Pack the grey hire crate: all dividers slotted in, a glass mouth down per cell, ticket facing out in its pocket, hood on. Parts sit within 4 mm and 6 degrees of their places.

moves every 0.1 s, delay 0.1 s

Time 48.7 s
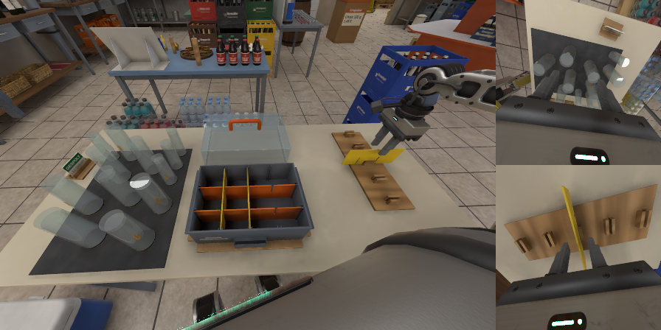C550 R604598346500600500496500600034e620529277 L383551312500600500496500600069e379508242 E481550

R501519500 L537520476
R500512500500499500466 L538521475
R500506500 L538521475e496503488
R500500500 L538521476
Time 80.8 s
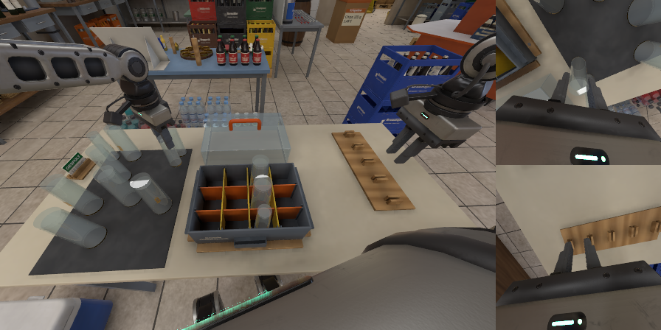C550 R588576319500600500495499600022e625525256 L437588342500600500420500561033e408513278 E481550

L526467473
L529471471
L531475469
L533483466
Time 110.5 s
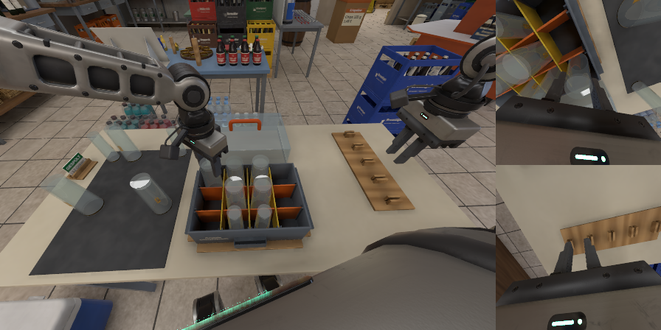C550 R588576319500600501495499600022e625525256 L473588319500600500421500561045e419505281 E481550

hold
L500502500500500500510
hold
hold
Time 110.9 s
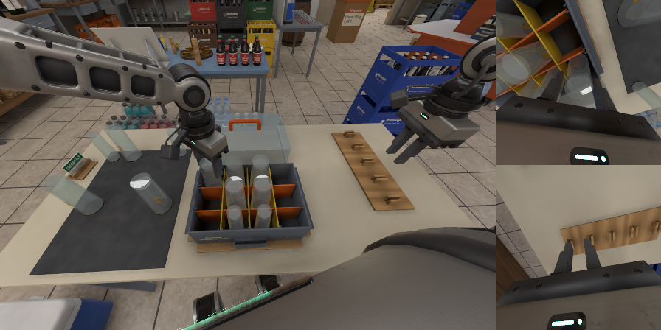C550 R588576319500600501495499600022e625525256 L473589319500600500421500561054e419505281 E481550

hold
L499494499
L499484500
L499470500
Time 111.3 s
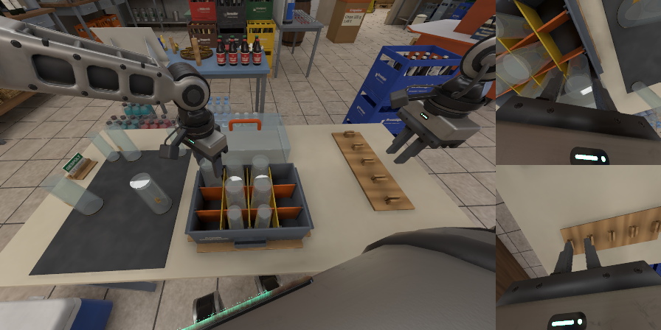C550 R588576319500600500495500600022e625525256 L473587319500600500421500561055e419505281 E481550

L497457500e495479488
L486456497e487478483
L469466495e475485479
L455481493500500500513e466493476
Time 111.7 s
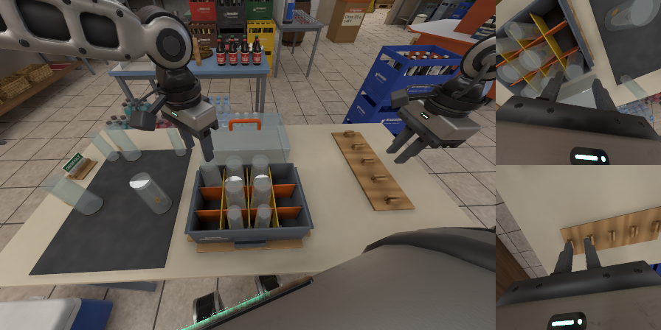C550 R588576319500600501495499600022e624525256 L468570318500600501421500561055e415497276 E481550

L448493492e463499474
L446499492499500500500e464503473
L446500492e467506472
L447500491e469507471
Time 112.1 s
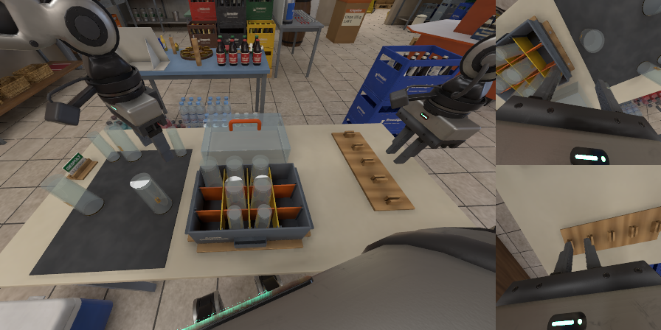C550 R588576319500600501495499600022e625525256 L449567315500600500421500561068e400496264 E481550

L447500491e472508470
L446500492e475509471
L446501492e478510472
L446500492e481509472
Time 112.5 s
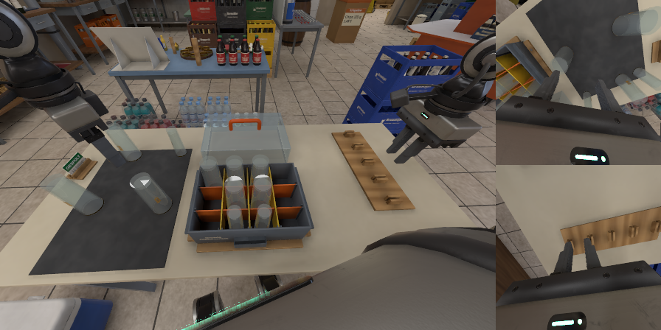C550 R588576319500600501495499600022e625525256 L422567310501600500421501561068e387500251 E481550

L446500491e483510473
L447501491e486511476
L447503491e488512479
L453509493e491511484
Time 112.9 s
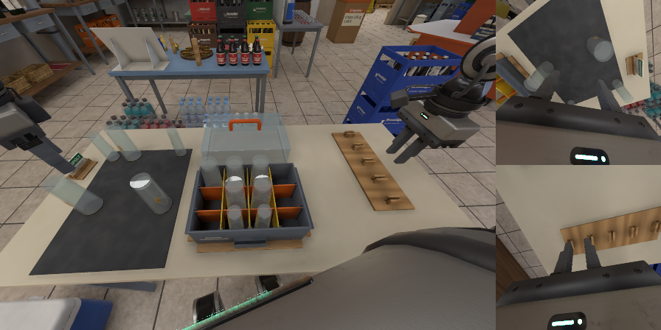C550 R588576319500600500495499600022e625525256 L398567307501600500421501561068e379504239 E481550

L465519495
L479523497
L491519499
L497513500
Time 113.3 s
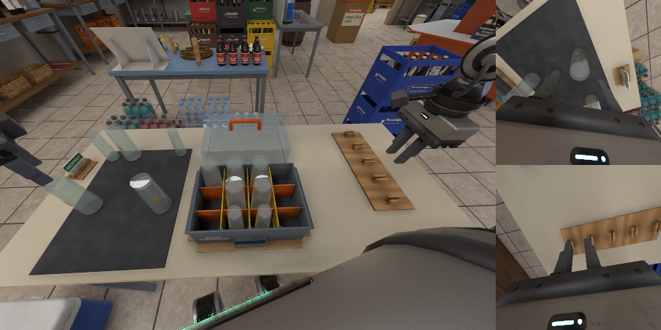C550 R588576319500600501495499600022e625525256 L385575304501600500421501561068e376510234 E481550

L500507500
L500503500
hold
hold
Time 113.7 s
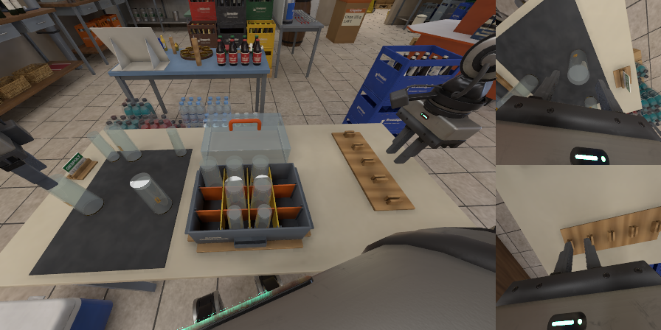C550 R588576319500600501495499600022e625525256 L384578304500600500421500561068e375511234 E481550

hold
L501507500
L501514500e498510501
L500520500
L499522500
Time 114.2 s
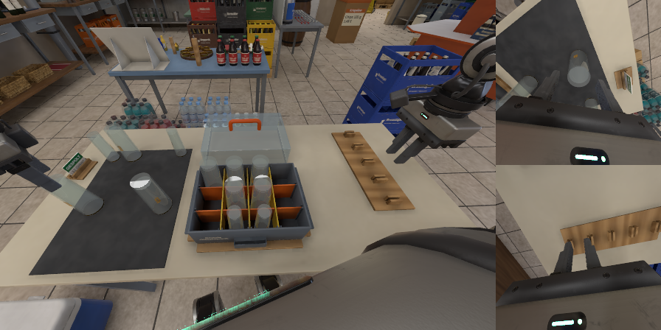C550 R588576319500600500495499600022e625525256 L385581304500600500421500561068e375513234 E481550

L500517500
L500511500
hold
hold
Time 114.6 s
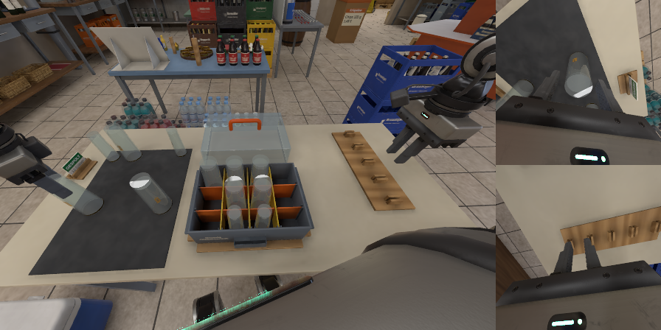C550 R588576319500600501495499600022e625525256 L384588304500600500421500561068e375516235 E481550

L500500500500500500466
hold
hold
hold
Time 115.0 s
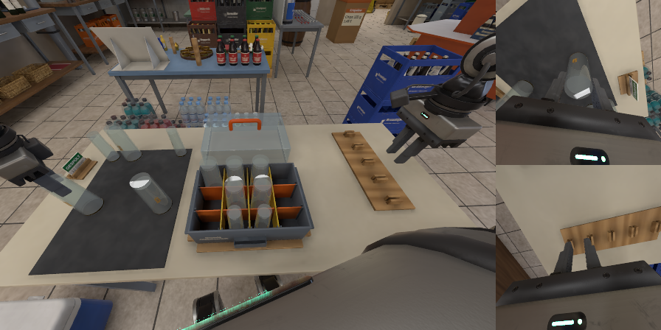C550 R588576319500600501495499600022e625525256 L384588304500600500421500561046e375516235 E481550

L500498500
L500490500
L503478500
L513466500
L523459500
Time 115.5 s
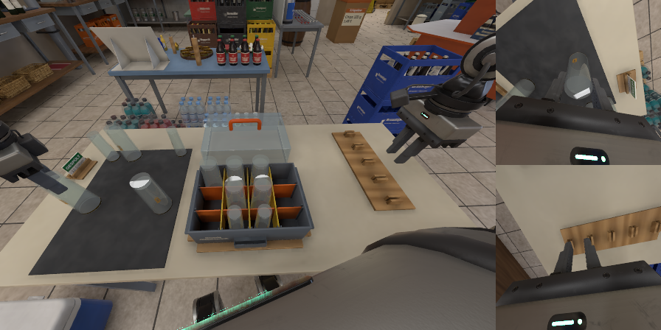C550 R588576319500600500495499600022e625525256 L385584304500600500421500561046e375515234 E481550

L531458499e505482502
L536461499e507479505
L538463499e508481507
L539463499e510480509
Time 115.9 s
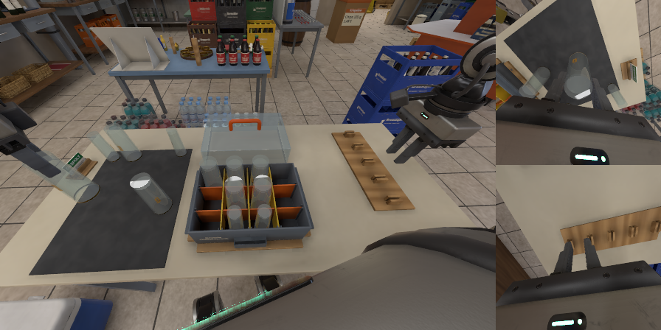C550 R588576319500600501495499600022e625525256 L398566304500600500421500561046e377508235 E481550

L540464499e512479510
L542467499e514479512
L546474499e515481515
L549482498e517482518
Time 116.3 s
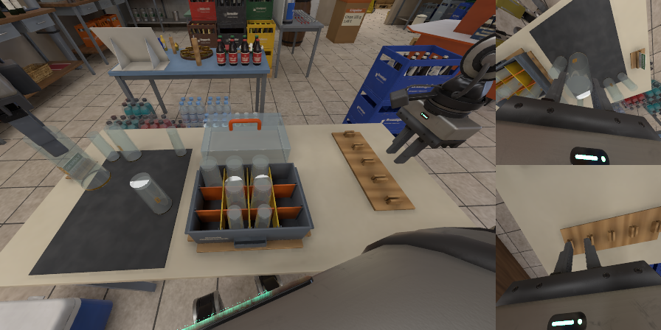C550 R588576319500600500495500600022e625525256 L415551304500600500421500561046e382499240 E481550

L551491498e519484520
L553497499e522486522
L554499499e525486523
L553499498e527486523
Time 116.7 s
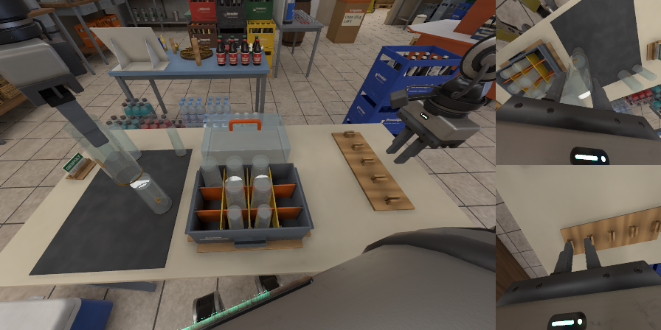C550 R588576319500600500495500600022e625525256 L438546303500600500421500561046e391491249 E481550

L553500498e530487524
L553502499e532490524
L549511499e532495523
L542521499e528500522
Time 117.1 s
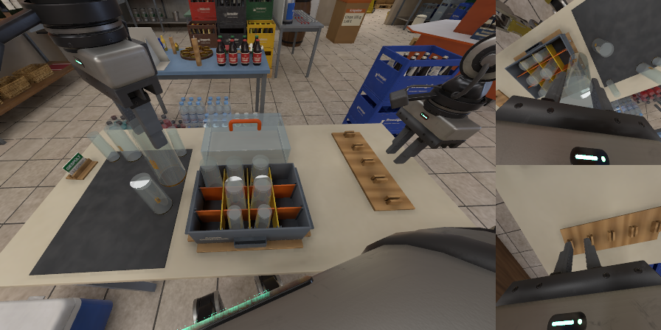C550 R588576319500600501495499600022e625525256 L462546302500600499421500561046e404486260 E481550

L526529499e517505518
L510532500e507509513
L501526500
L499517500
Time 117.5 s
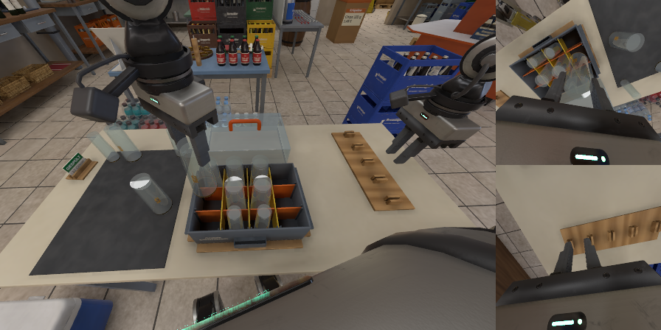C550 R588576319500600501495499600022e625525256 L474558302500600500421500561046e413488268 E481550

L500509500
L500504500
L499501500
hold
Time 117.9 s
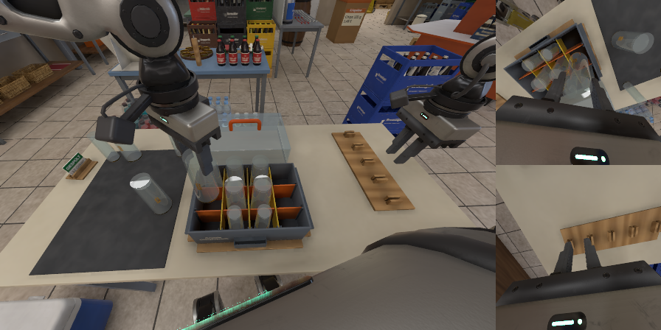C550 R588576319500600501495499600022e625525256 L474563302500600500421500561046e413490269 E481550

L500500500
hold
L500501500
L499507499
L499515499501500500500
